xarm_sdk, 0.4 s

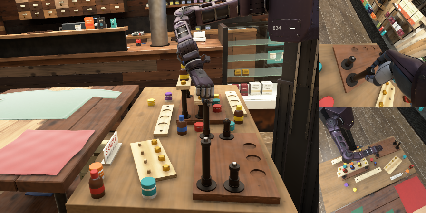R 464 -56 163, 0 -1 -100, 15 99 -1, 12, tips 13 22 104, 13 56 105, 6 38 52, -9 36 47, -18 35 43. Base. Camera 1058 610 477, -48 -81 -34, -84 54 -7
arm.set_servo_cartesian([464.0, -55.9, 163.0, -179.5, 0.3, 171.2])
arm.set_gripper_position(124)
arm.move_thumb(12.9, 22.5, 103.9)
arm.move_index(13.0, 55.6, 105.2)
arm.move_middle(5.8, 38.1, 52.2)
arm.move_ring(-8.7, 36.4, 46.7)
arm.move_little(-18.2, 35.3, 43.0)
base.move(0.0, 0.0, 0.0)

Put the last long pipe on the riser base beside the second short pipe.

arm.set_servo_cartesian([463.1, -56.0, 162.3, -179.7, 0.3, 134.5])
arm.set_gripper_position(0)
arm.move_thumb(16.0, 40.4, 98.5)
arm.move_index(16.0, 37.7, 99.4)
arm.move_middle(5.8, 37.7, 52.9)
arm.move_ring(-9.0, 35.7, 47.0)
arm.move_little(-17.7, 34.9, 43.0)
